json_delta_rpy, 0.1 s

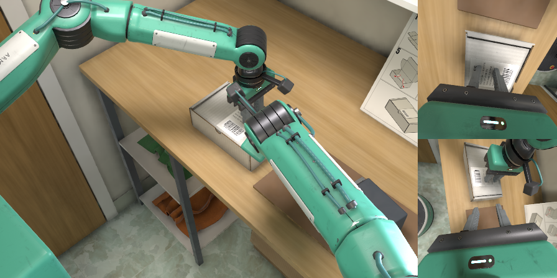R 609 -118 186, 45 44 -78, 88 -7 47, 40. L 702 -2 81, 0 -1 -100, -100 8 0, 29. Base. Camera 122 -513 909, 42 50 -76, 69 -72 -9

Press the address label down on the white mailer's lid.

{"right": {"position": {"x": 0.7, "y": -0.3, "z": -0.5}}, "left": {"position": {"x": -5.1, "y": 1.1, "z": 8.6}}}
